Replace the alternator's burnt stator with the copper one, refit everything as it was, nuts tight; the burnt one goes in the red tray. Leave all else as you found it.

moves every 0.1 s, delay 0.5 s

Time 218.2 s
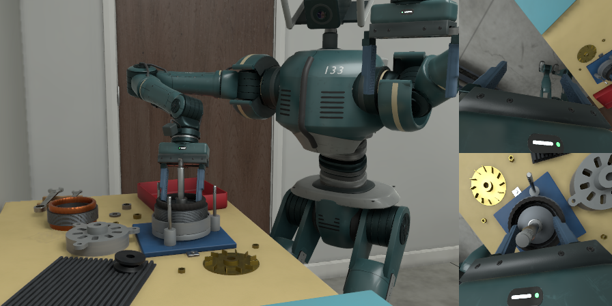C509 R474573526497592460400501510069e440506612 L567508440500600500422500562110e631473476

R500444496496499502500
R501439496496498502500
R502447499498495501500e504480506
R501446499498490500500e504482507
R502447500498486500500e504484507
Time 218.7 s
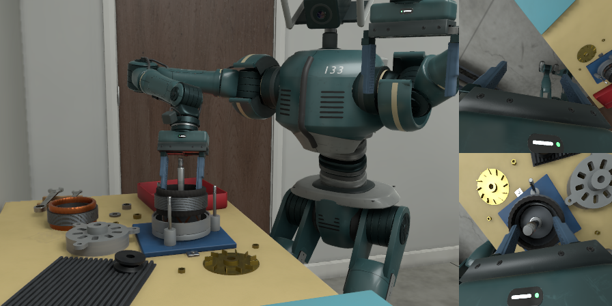C509 R474564527497592462400501510069e440502614 L567508440500600500422500562110e631473476

R501453505498483500500
R500460511498482501500
R498474520498482501500
R496488527498482500500
R495503534499482500500
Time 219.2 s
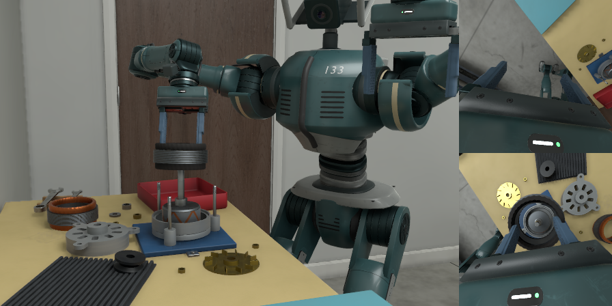C509 R475536526501591459400501498069e442492616 L567508440500600500422500562110e631473476

R494513539499483500500
R494520542499484500500
R493522543499484500500
R493522543500484500500
R493522542500484500500
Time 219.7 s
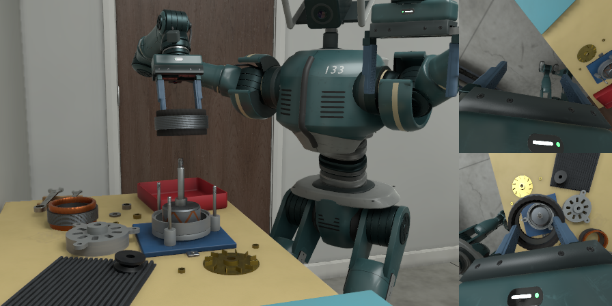C509 R474524536515591461406500465069e443496628 L567508440500600500422500562110e631473476

R494522542500484500500
R494523543500484500500
R493522543500484500500
R493522543500483500500
R493522543500483500500e527513526
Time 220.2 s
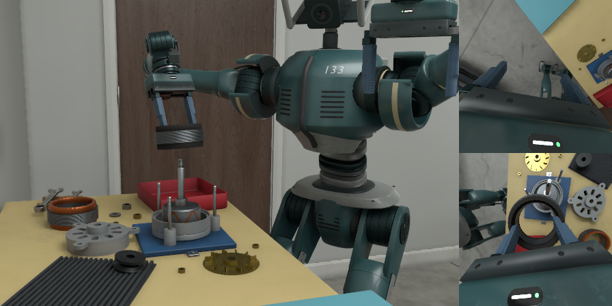C509 R470538560527591468423500436069e451508651 L567508441500600500422500562110e631473476

R493522541500484500500
R493523538500485499500
R495523533500486499500
R497521522500488500500
R498517511500491500500
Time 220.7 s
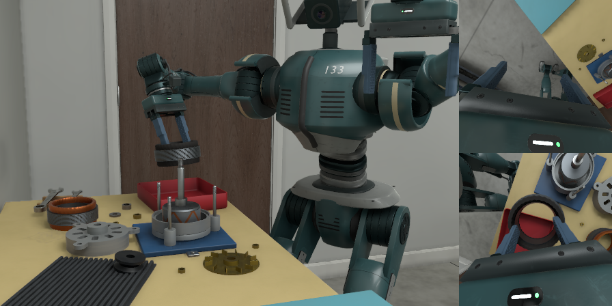C509 R467551581535591477444500417069e465515668 L567508441500600500422500562110e631473476

R499508503500495499500
R500499501
hold
hold
hold
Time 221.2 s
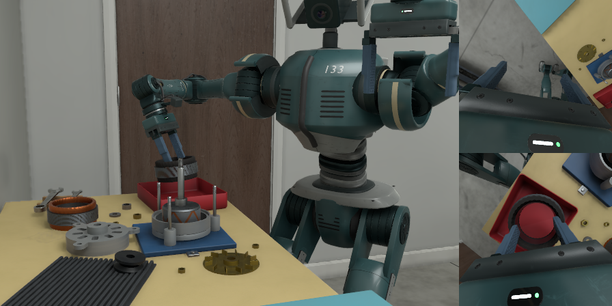C509 R464565598539591486467500406069e473516674 L567508441500600500422500562110e631473476

hold
hold
hold
R500507500
R500518500
R501522500e499503499
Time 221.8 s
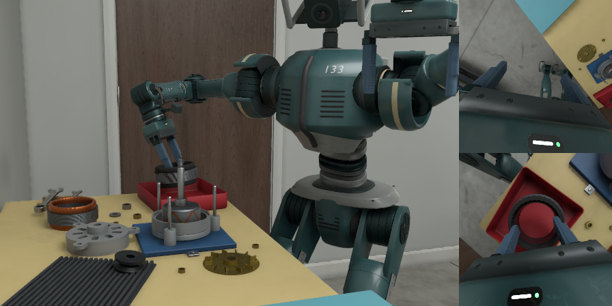C509 R464567598540591488470500405069e473516674 L567508441500600500422500562110e631473476

R500520500
R500515500
R500509501
R500507500
R499509501
R498508501
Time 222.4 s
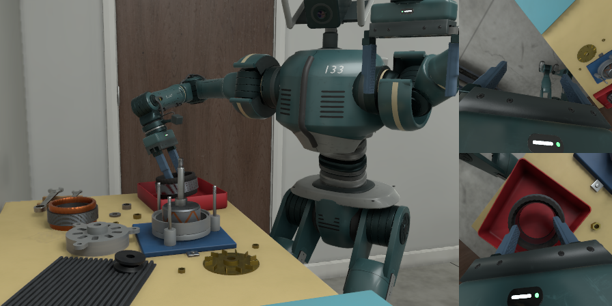C509 R464577598540591487470500405069e472517673 L567508441500600500422500562110e631473476

hold
hold
hold
hold
hold
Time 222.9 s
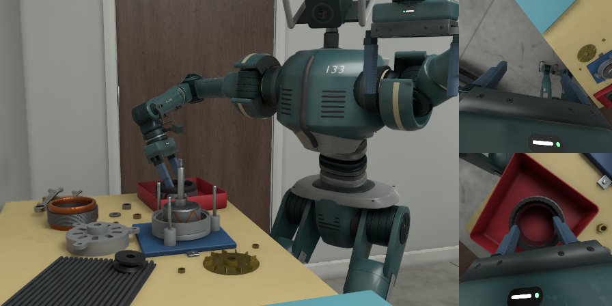C509 R464581598540591488470501405069e471516672 L568508440499600500422500562110e631473476

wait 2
R498506502499500500490
hold
R499504501499500499491
hold
R501498500
R500490500500501500500
R499480499500502500500
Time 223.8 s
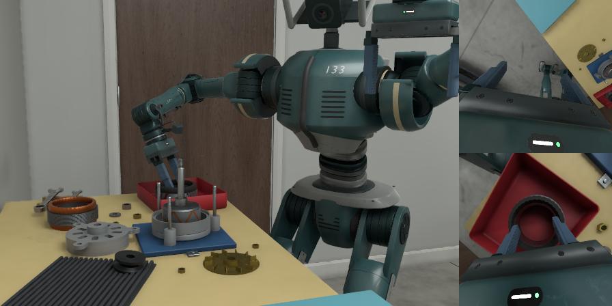C509 R464582598540591488470501405059e471516672 L567508441500600500422500562110e631473476

R493476493500505500500
R484478486500508500500
R472485477500511500500
R462491469500513500500
R457495464500513500500
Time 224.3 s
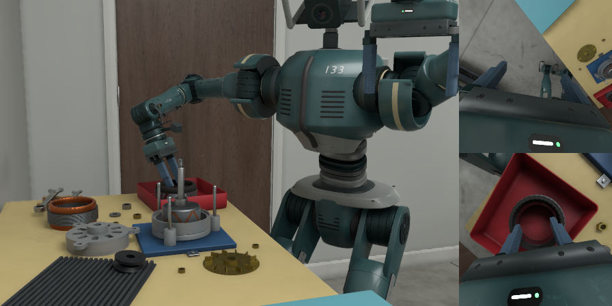C509 R464578598541590487469500405058e472516673 L567507441500600500422500562110e631473476

R458496464500513500500
R457495464499513500500
R457495465499513501500
R457495465500513501500
R457496465500513500500e479491463 Le500500500
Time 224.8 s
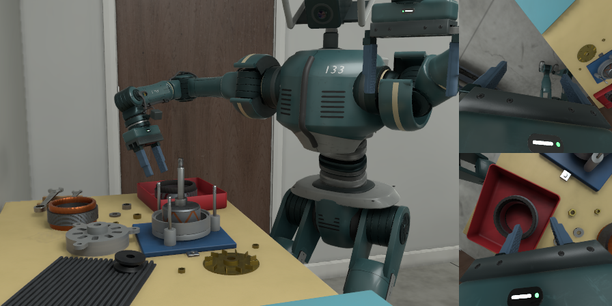C509 R448570585537591479450501413058e461513663 L568508441500600500422500562110e631473476

R457496465500513500500
R457495465500513501500
R463499470500512501500
R469503475500511501500
R480510485500509501500
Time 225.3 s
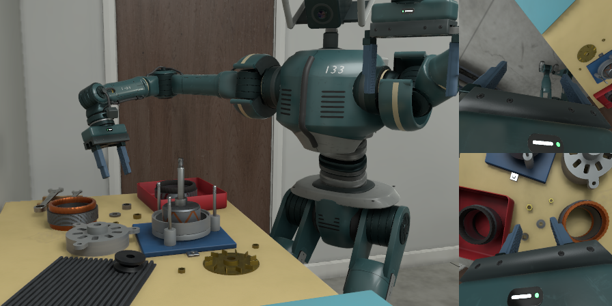C509 R425568566532590471431501428058e448510645 L568508441500600500422500562110e631473476

R490514492499507500500
R496511498
hold
R500501500500500501500
hold
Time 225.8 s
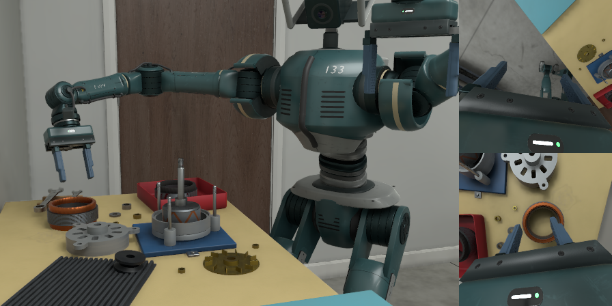C509 R407569551524591466418500443058e442508627 L568508440500600500422500562110e631473476

hold
R500510501
R500519500
R500521500
R500517500
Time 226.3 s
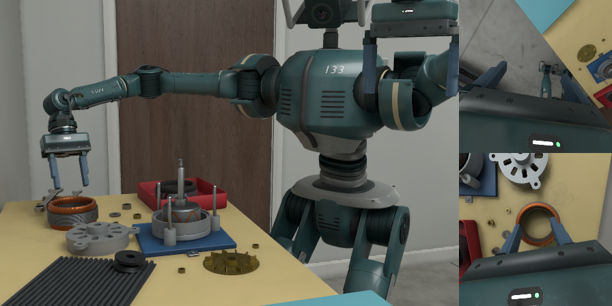C509 R406572551523591464416500446058e441509627 L568508441500600500422500562110e631473476

R500514500
R500512500
R500507500
hold
hold
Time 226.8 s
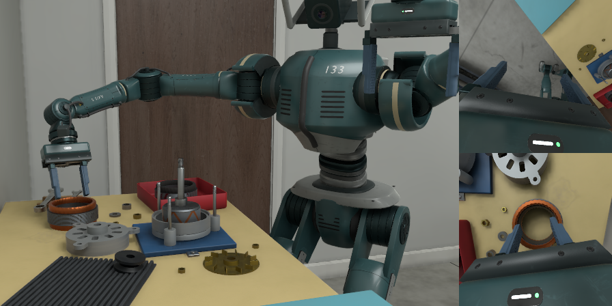C509 R406579551523590464416500446058e441512626 L568508441500600500422500562110e631473476

R500501500500500500524
hold
hold
hold
hold
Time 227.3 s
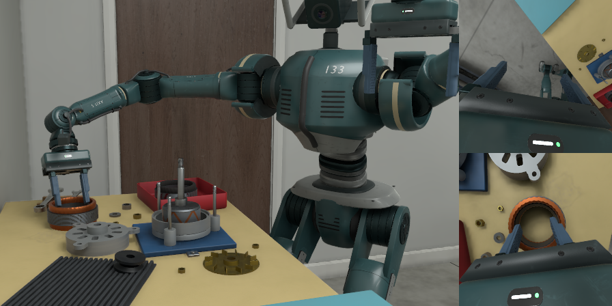C509 R406583551523591464416500446058e441513625 L568508441500600500422500562110e631473476

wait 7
R500497500
R500494500
R501490500
R501486500
R500478498e500490501 Le500500500
R500470499
R501458499
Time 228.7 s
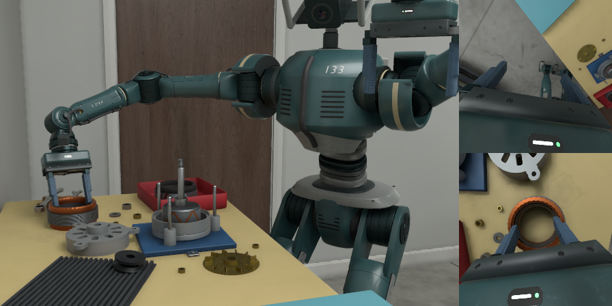C509 R406583551523591464416500446069e441513626 L567508440500600500422500562110e631473476

R502450500
R508447497
R516450495
R526455491
R533460488
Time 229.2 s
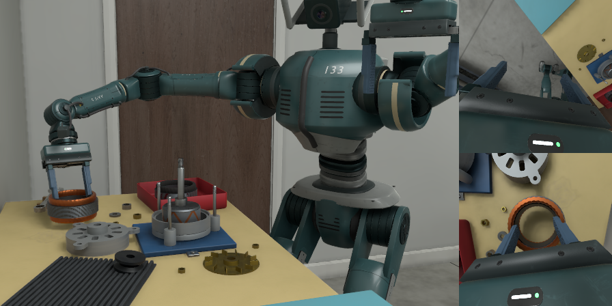C509 R406575551523591465416500446069e441509627 L567508440500600500422500562110e631473476

R538468487
R541473486e502490503
R544475485
R544476484
R544476485
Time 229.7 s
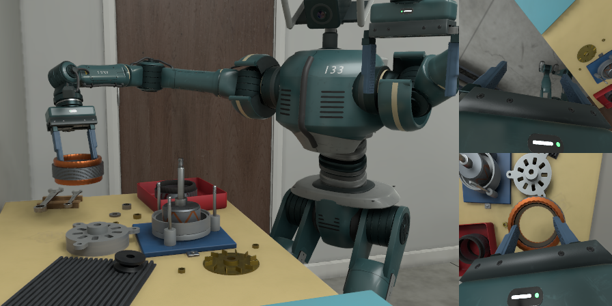C509 R414551548523591465416500446069e443503631 L567508441500600500422500562110e631473476

R544476485
R543476485
R544476484
R544476485e501481485
R543477486e501482483
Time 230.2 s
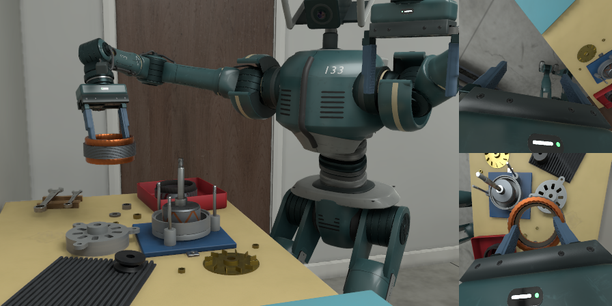C509 R437539539522591465416500446069e443499631 L567508440500600500422500562110e631473476

R540483487e501485483
R536493488
R526509490
R515525495
R506537499
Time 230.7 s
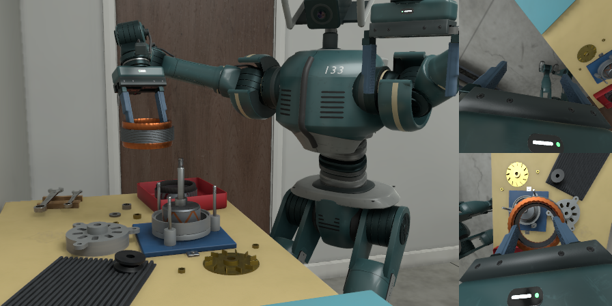C509 R460528531522591464416500446069e443492623 L567508440500600500422500562110e631473476

R501543500
R499546501e497514501
R498544501e498512499
R498535502
R499524502
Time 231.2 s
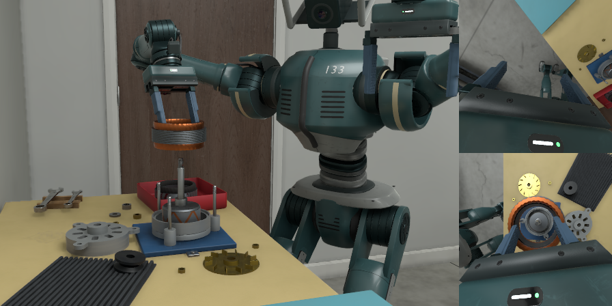C509 R475534526522591464416500446069e442492618 L567508440500600500422500562110e631473476

R499511502
R500500501
hold
R500496501
hold
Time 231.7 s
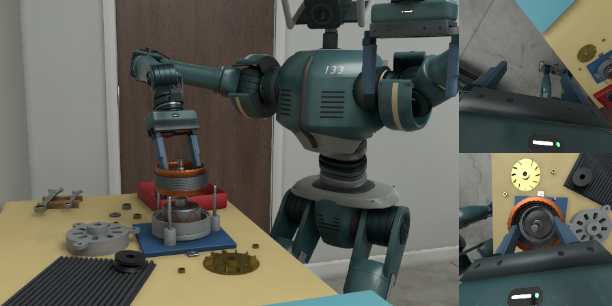C509 R475558526523591464416500446069e441499617 L567508440500600500422500562110e631473476

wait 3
R499500501
R497504501
R497506502
R499505501
R501506501
R501506501
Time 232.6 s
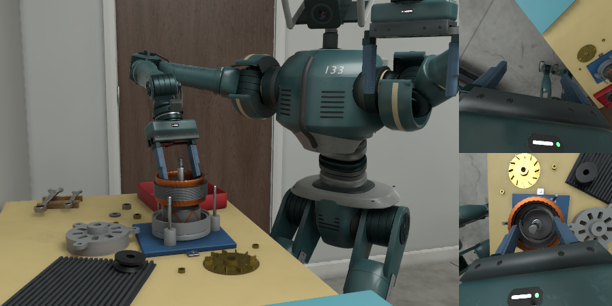C509 R475560526523591464416500446069e441500617 L567508440500600500422500562110e631473476

R500507501
R500506500
R500506500
R499508501
R498510501
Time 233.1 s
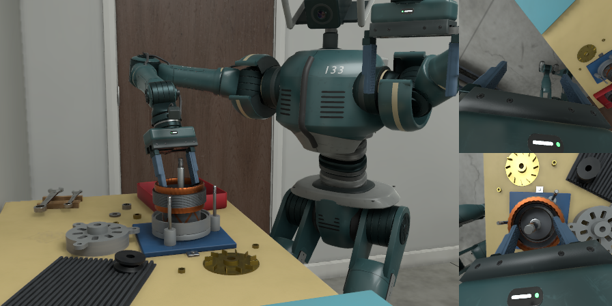C509 R474566526523591464416500446069e440502616 L567508440500600500422500562110e631473476

R498510501
R498509501
R498508501
R497508501
R497508501
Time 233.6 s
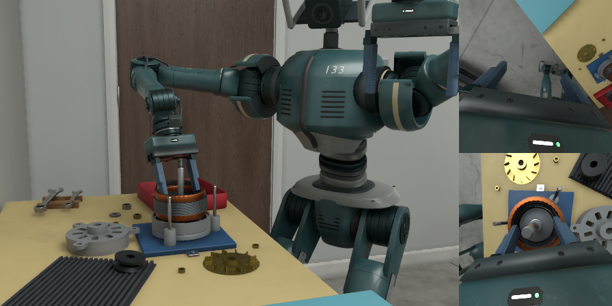C509 R475570526524590464416501446069e440504616 L568508441500600500422500562110e631473476

R497506501
hold
hold
hold
hold
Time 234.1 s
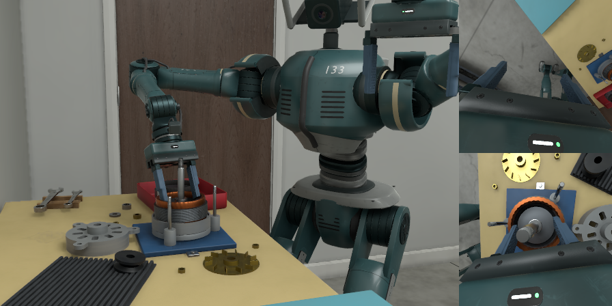C509 R475573526524590464416501446069e440505616 L568508441500600500422500562110e631473476

R498502501
hold
R498501501
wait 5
R498501501501501501490
hold
R499502501500500501495
R500502501
R500499501
R500490501e501493501
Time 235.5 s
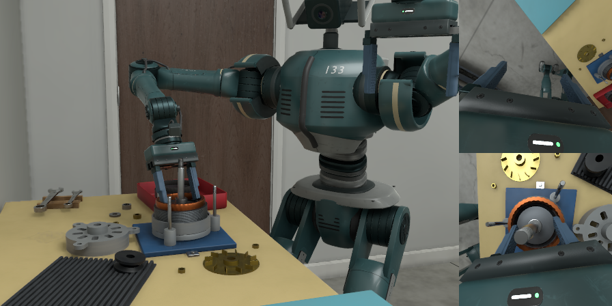C509 R474573526523590464416500446063e440505615 L568508441500600500422500562110e631473476

R500479501501500500500
R501466501502499501500
R500456501504499502500
R499451502505498503500
R498451501506498504500e504476493
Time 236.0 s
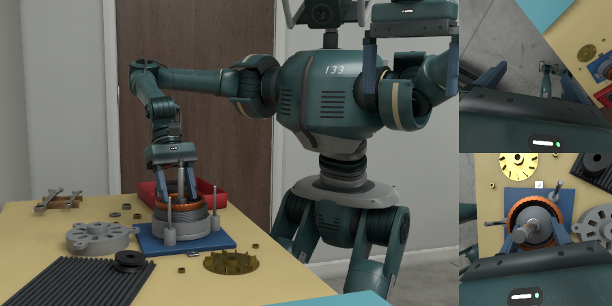C509 R474572526523590464416500446058e440504616 L568508441500600500422500562110e631473476

R493458499506498504500e505476489
R484468496507498504500
R474485493507497505500
R466501489507497505500
R461516487506498504500
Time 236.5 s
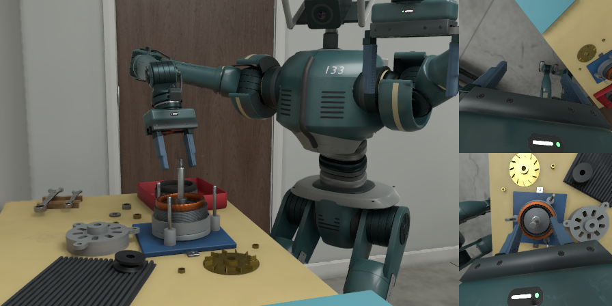C509 R473549527519594471417500444058e442494615 L568507441500600500422500562110e631473476

R458524487506499504500
R457528487505498505500
R459528486505498505500
R459530486505498505500
R462532488505498505500
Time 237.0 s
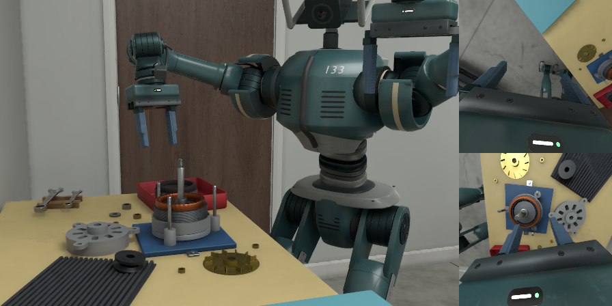C509 R456545521512598484420501440058e443490606 L568508441500600500422500562110e631473476

R470537491505498505500e503513476
R478538494504499505500e503512479
R487533496503499504500
R494523498502499502500
R499511500501499501500
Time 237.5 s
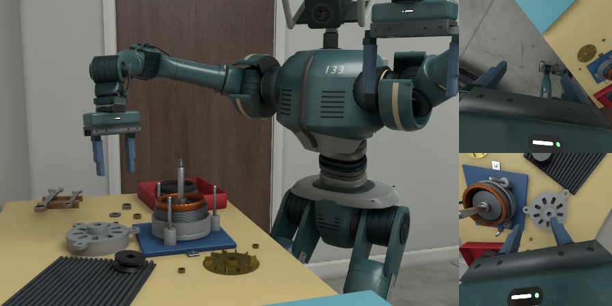C509 R437559515506600494422501438058e443496593 L568508441500600500422500562110e631473476

hold
hold
hold
R500511500
R500522500
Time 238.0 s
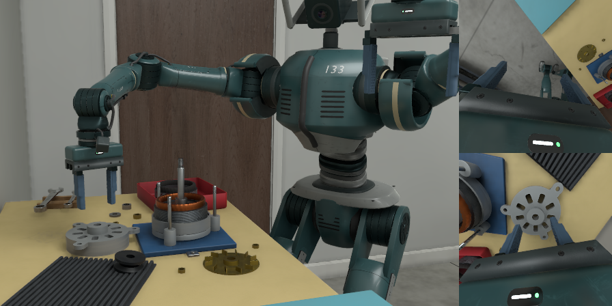C509 R430574514501600500423501436058e444502586 L568508441500600500422500562110e631473476

R500525500
R500521499
R500518500
R500514500
R500509501
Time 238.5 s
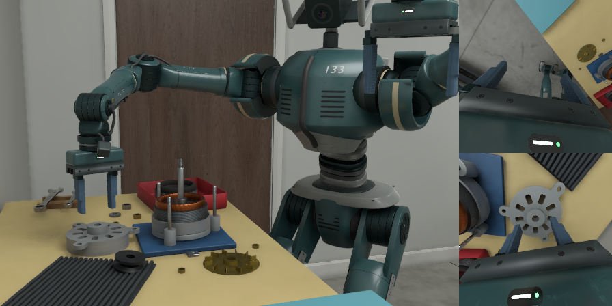C509 R431578514500600500423500436058e444504585 L568508441500600500422500562110e631473476

hold
hold
hold
R500500499500500500460
R500500499500500500460
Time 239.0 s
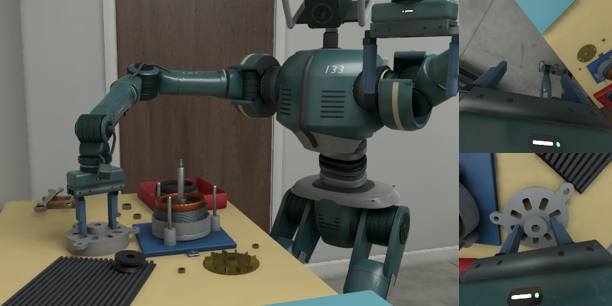C509 R431587514500600500423500436058e444508584 L568508441500600500422500562110e631473476

R500500500500500500460
R500500500500500500460
R500500500500500500490
R500500500500500500490
R500493501500500500490
R500483501
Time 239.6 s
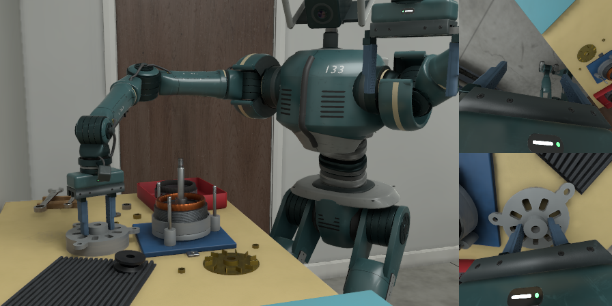C509 R431587514500600500423500436041e444508584 L568508441500600500422500562110e631473476

R500466499
R500451499
R500443500
R501442500e503473505
R501441501e505471505
R503442501
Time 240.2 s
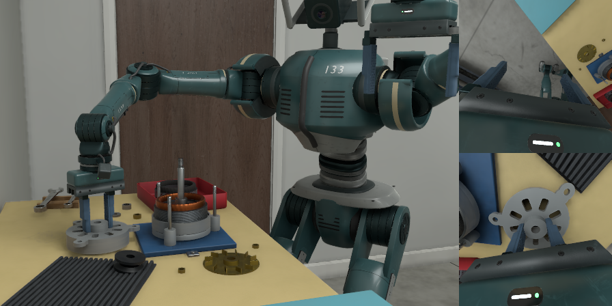C509 R431583514500600500423500436041e444505585 L567508440500600500422500562110e631473476

R510445503
R522451506
R535463510
R545476513
R551487515
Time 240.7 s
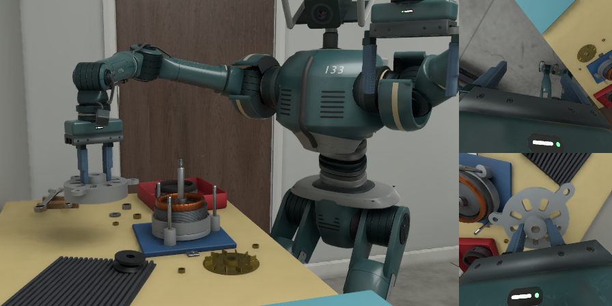C509 R431554514500600500423500436041e446491588 L567508440500600500422500562110e631473476

R554493516e502488512
R554495515
R550497514
R541504511
R527514508
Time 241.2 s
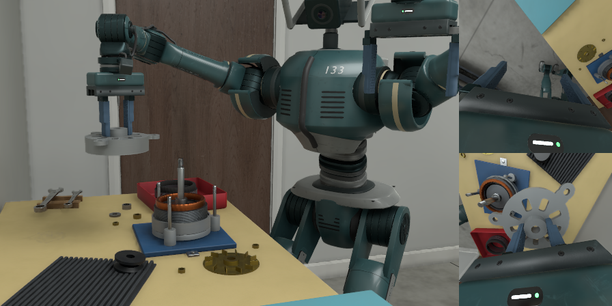C509 R447534518500600500423500436041e447483595 L567508441500600500422500562110e631473476

R514521504
R505524501
R502518500
R500508500
hold
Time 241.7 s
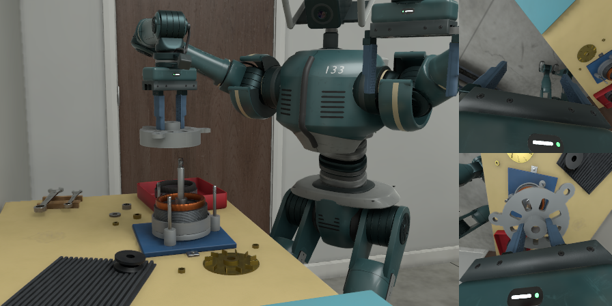C509 R472534526500600500423500436041e448479597 L568508441500600500422500562110e631473476

hold
hold
R500505500
R501511499e500501498
R501513500
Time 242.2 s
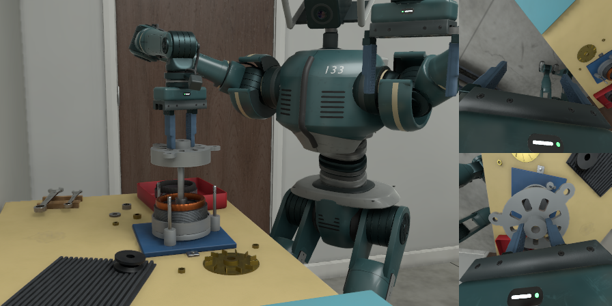C509 R475543526500600500423500436041e446482596 L568508441500600500422500562110e631473476

R500511500
R500511500
R500511500
R500511500
R500511500
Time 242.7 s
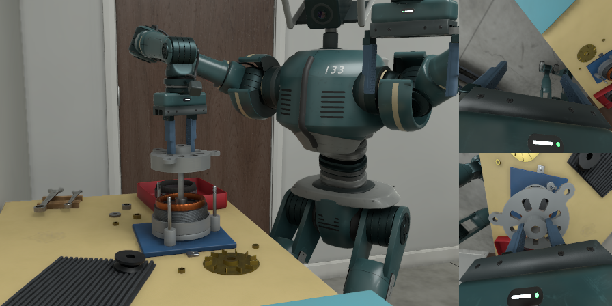C509 R475547526500600500423500436041e446483596 L567508440500600500422500562110e631473476

R500514500
R500518500
R500519500
R500520500
R500520500
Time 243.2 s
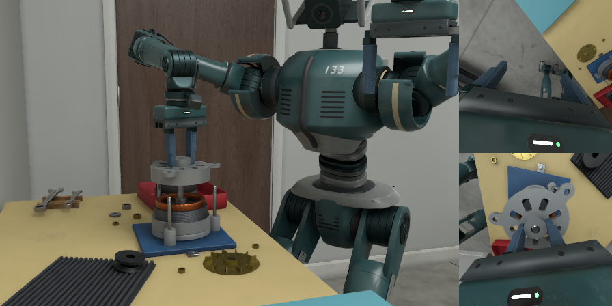C509 R475554526500600500423500436041e445486595 L568508441500600500422500562110e631473476

R500516500
R500513500
R500512500e500503497
R500512500e501501496
R500511500
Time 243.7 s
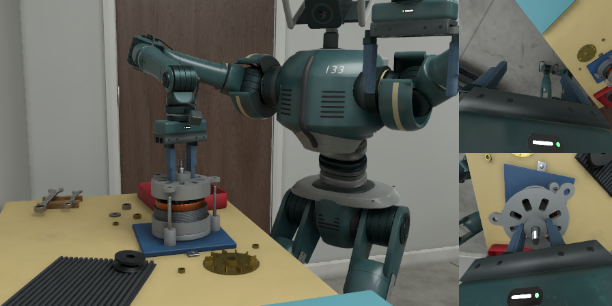C509 R475562526500600500423500436041e444490593 L568508441500600500422500562110e631473476

R500510500
R500510500
R500510500
R500510500
hold
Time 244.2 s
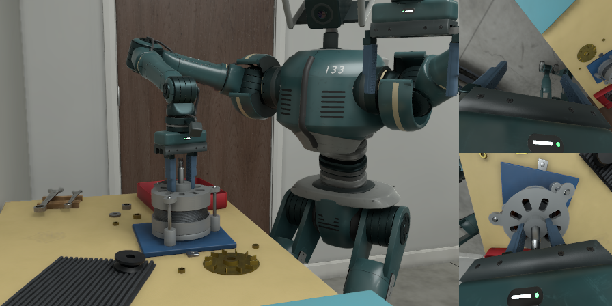C509 R475567526500600500423500436041e444491592 L568508441500600500422500562110e631473476

hold
R500505500
R500501500
R500500500
hold
hold
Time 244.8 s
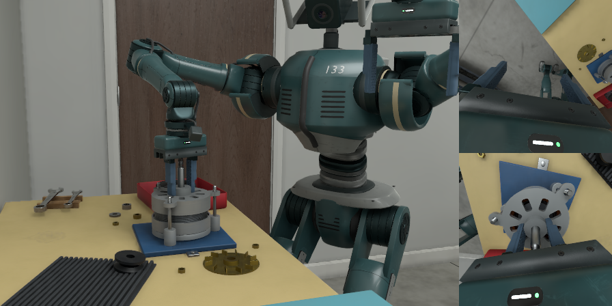C509 R475569526500600500423500436041e444492592 L568507441500600499422500562110e631473476

hold
R500499500
hold
hold
hold
R500500500500500500517
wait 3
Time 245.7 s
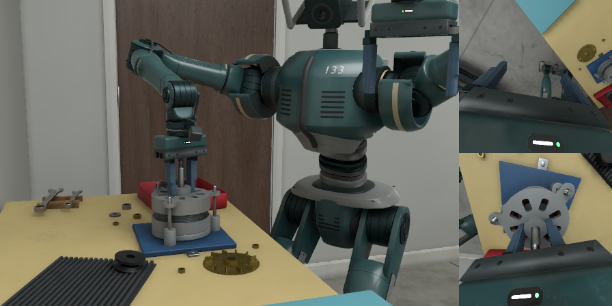C509 R475569526500600500423500436041e444492592 L568508441500600500422500562110e631473476

R500500500
R500492500
R500481500
R500467500
R500455500
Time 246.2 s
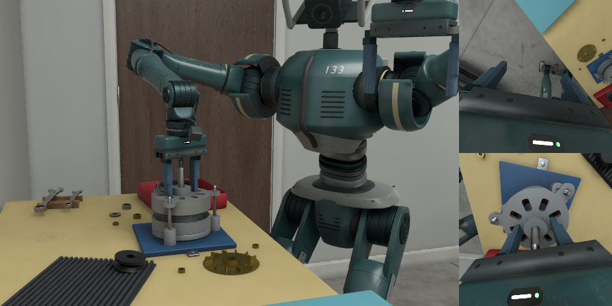C509 R475569526500600500423500436058e444492592 L568508441500600500422500562110e631473476

R500451499500499500500
R501454497500498500500
R502468488501495500500e508485491
R502485478501494500500e509490480
R503505468500494500500
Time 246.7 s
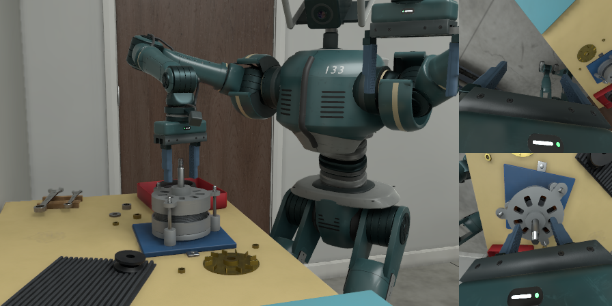C509 R475555526500600500423500436058e445487594 L568508441500600500422500562110e631473476

R504520460500493500500
R504529456500493501500
R504531454500494501500
R504531454499494500500
R504531455499494500500
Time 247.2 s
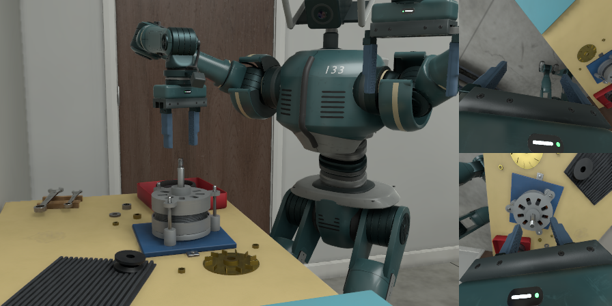C509 R476542517501600500429500430058e449482588 L568508441500600500422500562110e631473476

R504533458499493500500
R504537462499493500500
R502542469499493501500
R501546477499494501500
R500540487499495500500
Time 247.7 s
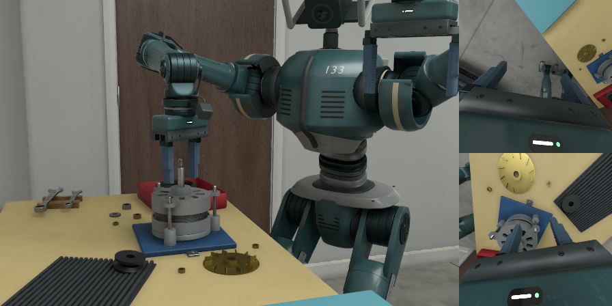C509 R478558493500600500438501422058e457492565 L568508441500600500422500562110e631473476

R500530494500496500500
R500516498
R500507500
hold
hold
